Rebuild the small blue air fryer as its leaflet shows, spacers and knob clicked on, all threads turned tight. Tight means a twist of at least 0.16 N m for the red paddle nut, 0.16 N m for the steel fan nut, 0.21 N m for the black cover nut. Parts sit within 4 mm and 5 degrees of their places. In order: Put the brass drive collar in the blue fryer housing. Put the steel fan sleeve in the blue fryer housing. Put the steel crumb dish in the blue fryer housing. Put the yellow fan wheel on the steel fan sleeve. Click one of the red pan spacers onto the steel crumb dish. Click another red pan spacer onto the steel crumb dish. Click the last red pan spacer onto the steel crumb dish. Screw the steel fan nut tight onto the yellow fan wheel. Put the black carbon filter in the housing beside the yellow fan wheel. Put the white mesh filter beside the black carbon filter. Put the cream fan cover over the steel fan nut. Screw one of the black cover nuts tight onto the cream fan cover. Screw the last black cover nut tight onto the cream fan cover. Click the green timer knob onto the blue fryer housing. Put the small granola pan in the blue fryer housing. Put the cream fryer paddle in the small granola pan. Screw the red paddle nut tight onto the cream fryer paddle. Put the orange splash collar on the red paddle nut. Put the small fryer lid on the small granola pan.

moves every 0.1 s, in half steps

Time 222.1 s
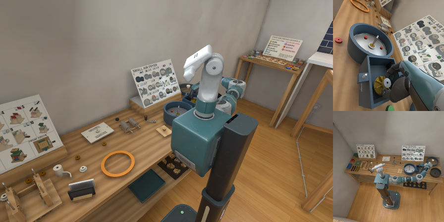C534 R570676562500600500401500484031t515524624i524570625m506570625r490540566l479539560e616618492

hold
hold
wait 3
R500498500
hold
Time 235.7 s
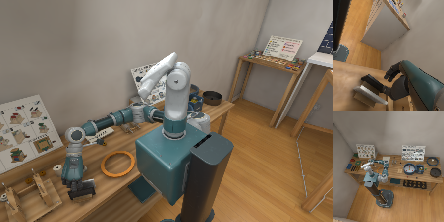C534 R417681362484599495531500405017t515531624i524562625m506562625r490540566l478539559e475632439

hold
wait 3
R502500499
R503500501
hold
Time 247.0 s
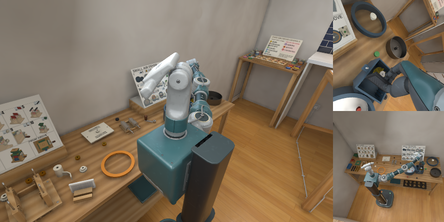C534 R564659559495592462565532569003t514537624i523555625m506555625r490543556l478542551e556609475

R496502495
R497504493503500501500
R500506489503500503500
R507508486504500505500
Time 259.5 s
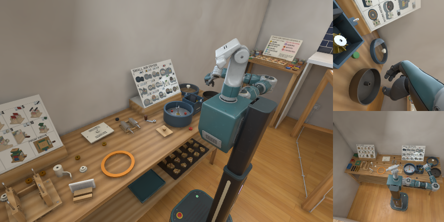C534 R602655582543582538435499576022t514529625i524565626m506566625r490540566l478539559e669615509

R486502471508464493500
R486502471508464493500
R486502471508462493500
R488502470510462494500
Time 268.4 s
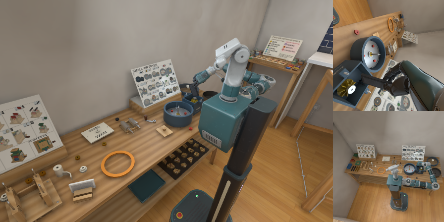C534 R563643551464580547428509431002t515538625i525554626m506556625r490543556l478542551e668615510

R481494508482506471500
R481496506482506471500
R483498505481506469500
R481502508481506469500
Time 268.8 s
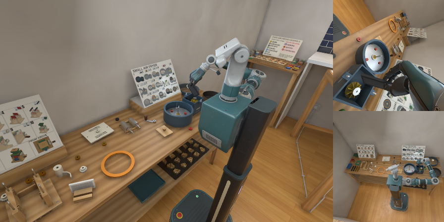C534 R560644553485592536428515432002t515538625i525554626m506556625r490543556l478542551e656611521

R481504508481508469500
R481508508481508469500t506527488i495485493
R481508508481506469500
R482512509481506469500
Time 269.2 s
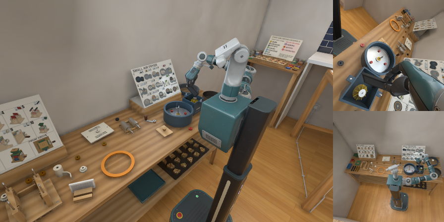C534 R557646555508597522429521433002t515538625i522556626m506556625r490543556l478542551e642607529

R481514508481506469500
R481518508482506471500
R481518508482506471500e430486520
R484522509482506471500
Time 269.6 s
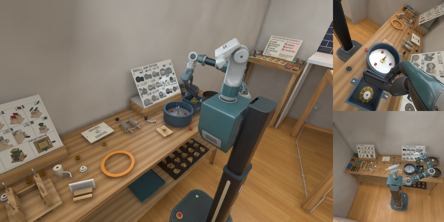C534 R554650556530595508431527432002t516538625i522556626m506555625r490543556l478542551e627605535

R483524507482506471500
R485524506483506474500
R489518505488504481500
R496510500495502489500
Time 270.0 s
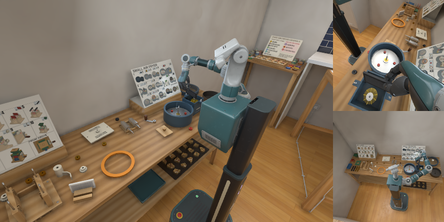C534 R552654558545589496434530432002t516538625i522556626m506555625r490543556l478542551e614605537

hold
hold
R499498498500500500500
Rt504527488
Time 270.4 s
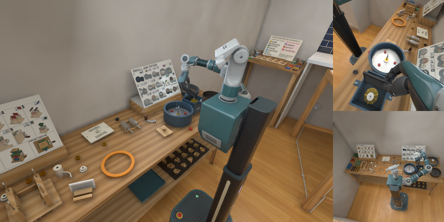C534 R552654558546589496434531432002t516538625i522556626m506555625r490543556l478542551e613605537

R498500496
hold
R502504495497498499500
R505510496495496498500
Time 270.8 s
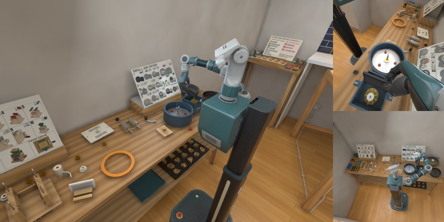C534 R552655558546588495435531431002t515538625i522556626m506555625r490543556l478542551e613605537

R505514496492496497500
R504514494492496497500
R502510495
hold
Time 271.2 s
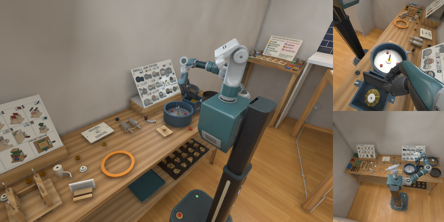C534 R553658557548587493437529428002t515538625i522556626m506555625r490543556l478542551e611607538

hold
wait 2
Rt503526489m499490495
R502496495
hold
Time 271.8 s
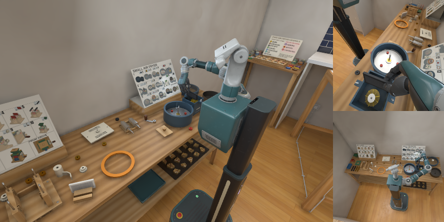C534 R553658557548587493437529428002t515538625i522556626m505556625r490543556l478542551e611607538

hold
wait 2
R501500497502504499500
R502502499503506501500
R502504499
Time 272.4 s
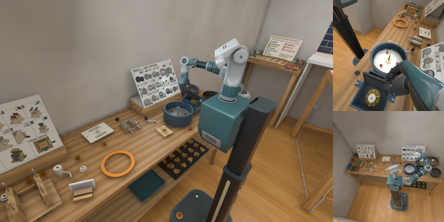C534 R553658557548588492435529430002t515538625i522556626m505556625r490543556l478542551e612607537

R501508497
R499510498500502500500
R501508497
R502502495
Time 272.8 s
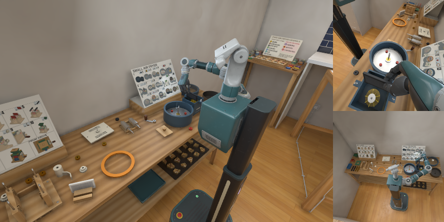C534 R553660557547588492434529431002t515538625i522556626m505556625r490543556l478542551e612608537

R505500491
R505498491
R505500491
R502502495499500498500
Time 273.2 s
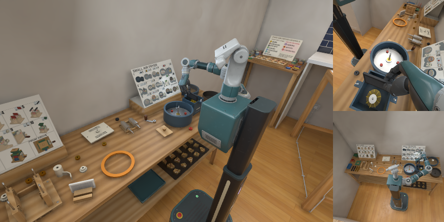C534 R554660556547588492434529431002t515538625i522556626m505556625r490543556l478542551e614608537

R499504498497500497500
R497506499496500495500
R496508500496500495500
R496508500496500495500
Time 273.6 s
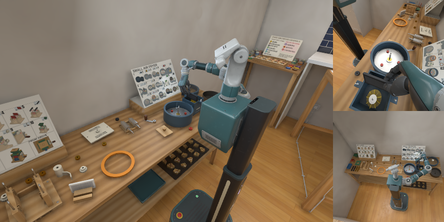C534 R554662557550586490435529430002t514538625i522556626m505556625r490543556l478542551e611609538

R497508499496500495500t503526489i499484494
R497506499
R499504498499500498500
Ri496488495
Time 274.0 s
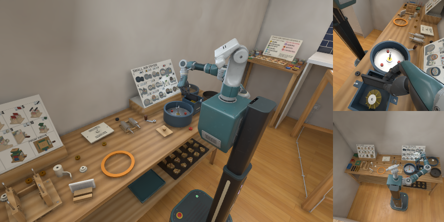C534 R553663557552585488436529429002t514538625i526554626m505556625r490543556l478542551e609609538

R501500497
hold
Ri497487494
hold
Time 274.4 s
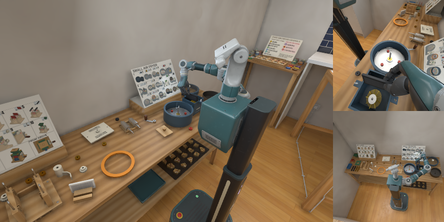C534 R554663557552585488436529429003t514538625i524555626m505556625r490543556l478542551e609610538

R498498494506508498500
R496498495507512497500
R498498494506510498500
R497498493e498496501
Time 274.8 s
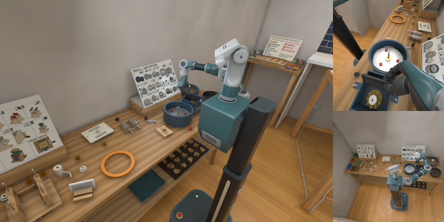C534 R553663557552584488432533434002t514538625i524555626m505556625r490543556l478542551e610609538

R497500493e497492499
R497502493e494496500
R500500496496500502500e497504499
R502498499493500505500
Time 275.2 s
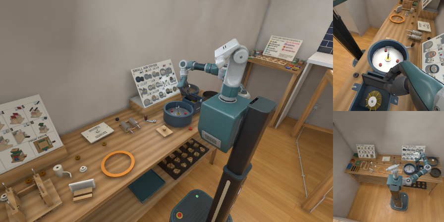C534 R553663556552584487432532434003t514538625i524555626m505556625r490543556l478542551e610608538

R506500504489500511500
R509502505486500512500
R511504506486500512500
R511504506486500512500
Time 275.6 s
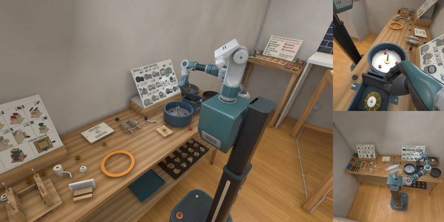C534 R553664558545587479429520432002t514538625i524555626m505556625r490543556l478542551e611610538

R513506506486500514500
R512508504487500512500
R500498494503500497500t505526488i497486494
hold
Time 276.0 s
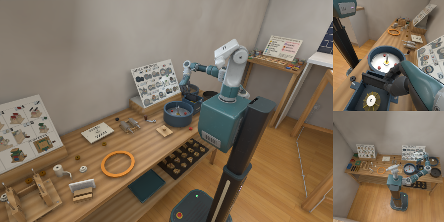C534 R554664559540588474428512431002t514538625i524555626m505556625r490543556l478542551e611612538

hold
hold
hold
hold
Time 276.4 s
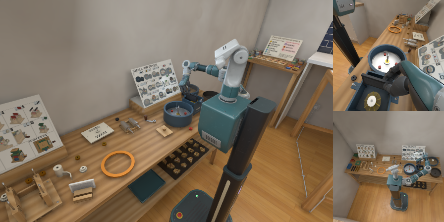C534 R554664559542588476429515432002t515538624i526555626m505556625r490543556l478542551e611612538

hold
R503498497497500503500
R504498500496500506500
R507502501493502509500
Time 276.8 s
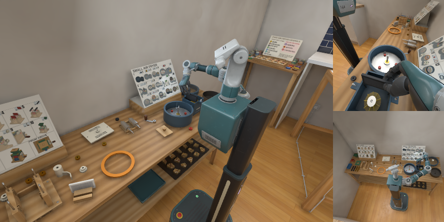C534 R554664559540588474428513431002t515538624i526555626m505556625r490543556l478542551e611612538

R507504501491500510500
R505504502490500508500
R503504501492500507500
R504506500492500507500
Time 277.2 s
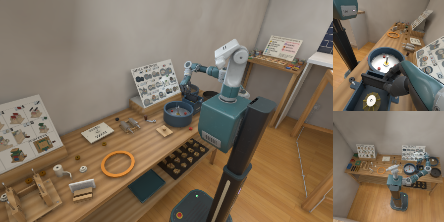C534 R555665560534589469427503431002t515538624i526555626m505556625r490543556l478542551e612614538

R506508500493500505500
R504510498495500504500
R501510497497500503500
R501510497
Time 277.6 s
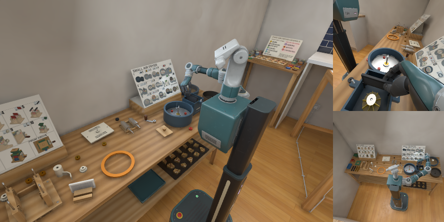C534 R556667560531589465427498431002t515538624i526555626m505556625r490543556l478542551e611616538

R501510497
R500512496
R500510496
R500510496t505526489i495485494m500489494
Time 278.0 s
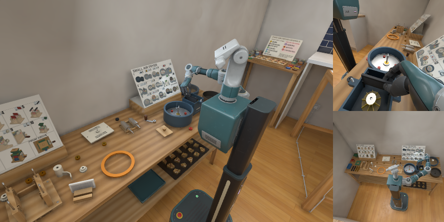C534 R556670560531589465427498431002t515538624i526555626m505556625r490543556l478542551e611618538

R501510497
R501510497
R500510496
R500510496
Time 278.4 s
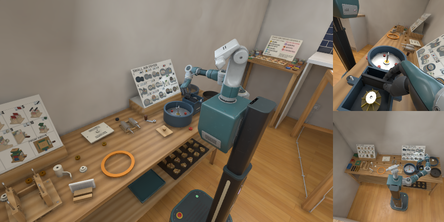C534 R556672560531588465427498431003t515538625i525555626m506556625r490543556l478542551e611619538

R500508496
hold
hold
hold
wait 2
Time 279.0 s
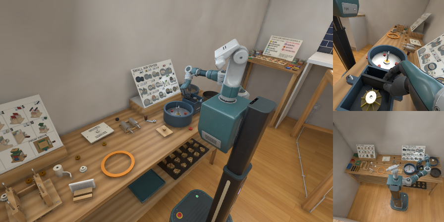C534 R556674560531589465427498431002t515538625i525555626m506556625r490543556l478542551e611619538

R498500496
hold
hold
R500498496
Rt503513496i498493498m500495498
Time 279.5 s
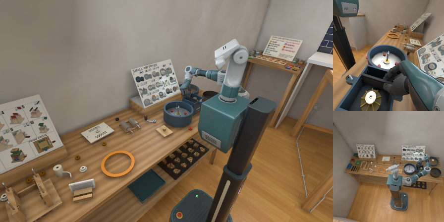C534 R556674560531588465427498431003t515538625i525555626m506556625r490543556l478542551e610619538

Rt500499500i500501500m500500501
Rm500501500
Rt500499500i500502500m500502500
Rt500499499i500502499m500502499
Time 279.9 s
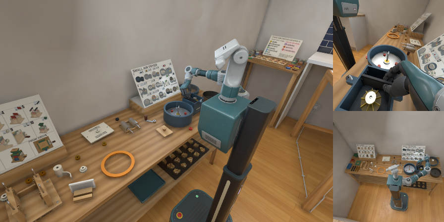C534 R556674560531589465427498431007t515536625i525557626m506558626r490543556l478542551e611619538

Rt500497500i500503500m500503500
Rt500496500i500503500m500503500
Rt500497500i500504500m500501500r500499501l500499501
Rt500499500i499502500r500499502
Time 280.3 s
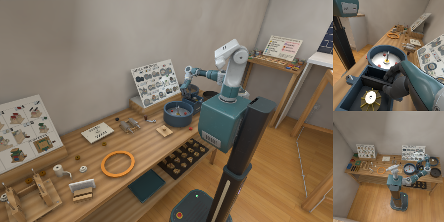C534 R556674560531588465427498431014t515532625i525561626m506561625r490543556l478541551e611619538

Rt500501500r500498506l501498505
R500490496r500499504l501499504
R500480496i500499500r500497505l501499506e496488502
R501466497i500499499r500498504
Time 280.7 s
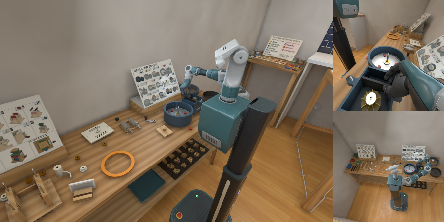C534 R556671560531588465427498431013t515533625i524561626m506560625r490540562l479540557e611618538

R501454497l500499504
R500448496r500500502l500500502
R500450496l500500501
R500466496r500501501
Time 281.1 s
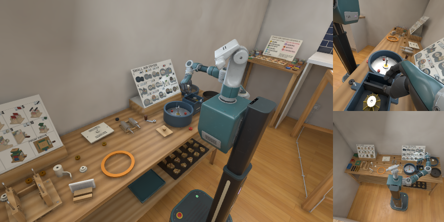C534 R556661560530589465427498431012t515533625i524560625m506560625r490539565l478539559e612614538

R500484496r500501501
Rr500501501
hold
hold
B500503500
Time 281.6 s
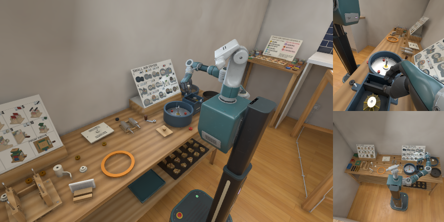C534 R556661560531589465427498431012t515533625i524560625m506560625r490540566l479539559e612614538

B500511500
B500522500
B500533500
B501543500
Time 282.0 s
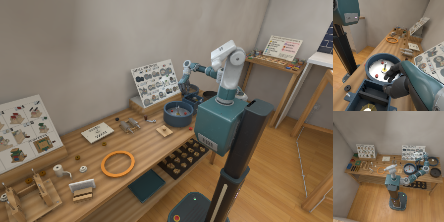C534 R549661553531588465427498431012t515533625i524560625m506560625r490540566l479539559e606614532

B501552500
B501559500
B500564501
B500568500
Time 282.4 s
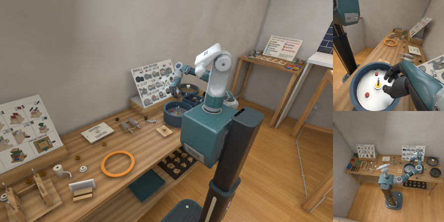C534 R530661535531588465427498431012t515533625i524560625m506560625r490540566l479539559e589614515

B501569500
B501569500
B501566500
B500563500
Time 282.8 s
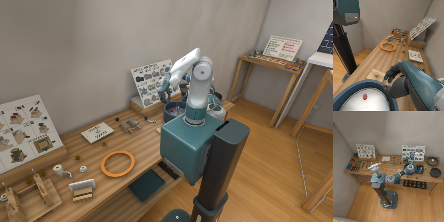C534 R510661515531588465427498431012t515533625i524560625m506560625r490540566l479539559e569614495

B501557500
B500550500
B500541500
B500531500
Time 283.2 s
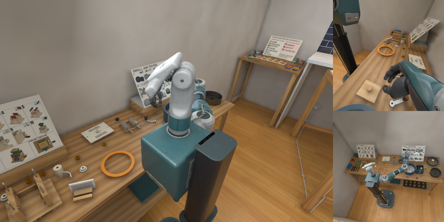C534 R496661500531588465427498431012t515533625i524560625m506560625r490540566l479539559e554614479

B501520500
B501509500
hold
R501498497
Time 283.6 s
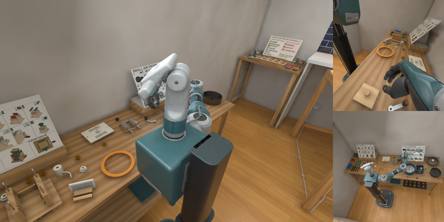C534 R494661498531588465427498431012t515533625i524560625m506560625r490540566l479539559e549614476

hold
hold
hold
hold
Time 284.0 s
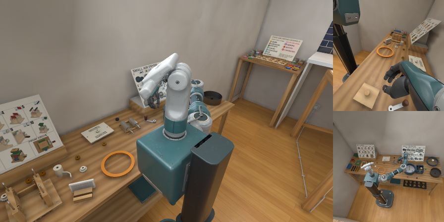C534 R493661498531589465427498431012t515533625i524560625m506560625r490540566l479539559e550614476

hold
hold
R488498475503498501500t500498499i500503500m500503500
R471498449503494503500
R457498425504488505500t500498500
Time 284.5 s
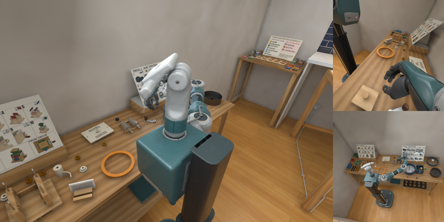C534 R491661494530589467429498430015t515532624i524562625m506562625r490540566l479539559e551614476

R448498409507484506500e504494498
R442498400507482508500
R442496399508480510500
R439498397507478512500
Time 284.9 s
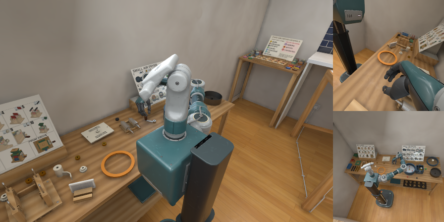C534 R479660475530592476439499421017t515531625i524563625m506563625r490540566l479539559e551613476

R439498397507476512500e468498502
R441498397507474512500e458494502
R441498397508474514500e451492501
R441498397509472516500
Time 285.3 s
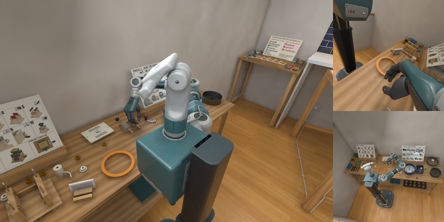C534 R466661454525596486455499411017t515531625i524563625m506563625r490540566l479539559e542612476

R442498399507472517500
R443498398505470517500
R443498398505470517500e429496490
R442498399505470517500e420494485
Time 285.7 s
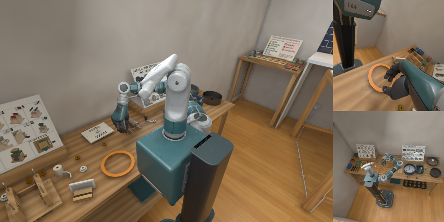C534 R453660433515599495475499403017t515531625i524563625m506563625r490540566l479539559e528612475

R442498399505472517500e416498480
R444500400502472516500e419504475
R444500400500472517500e416502469
R442500400500472517500e419506466
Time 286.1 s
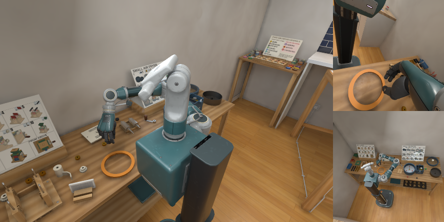C534 R441661413504600499496499400017t515531625i524563625m506563625r490540566l479539559e510612470

R442496400500472517500e414504457
R442502400500474515500e418508453
R442502400498476516500e417508445
R442506400497478514500e422508441
